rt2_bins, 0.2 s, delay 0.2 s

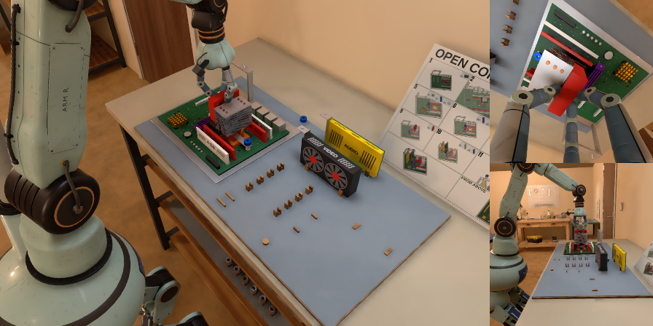R 413 109 148, 2 -6 -100, -2 100 -6, 22, tips 0 -26 147, 11 9 145, -13 9 144. Base. Camera -37 -581 726, 42 56 -71, 78 -63 -4

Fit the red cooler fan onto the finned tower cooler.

0 128 128 128 128 128 128 196 128 123 128 133 131 128 124 131 128 128 128 128
